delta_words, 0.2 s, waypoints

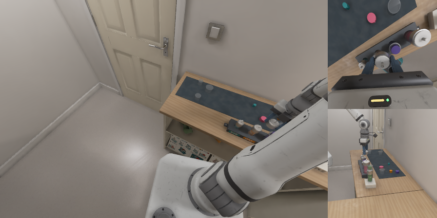R 523 559 297, -1 100 1, 58 1 -81, 45. Base. Camera 1569, 0 83 56, 100 0 0

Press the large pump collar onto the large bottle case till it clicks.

R right 28 down 6 near 24 tipnear 1 cw 3 close 11 B501500500
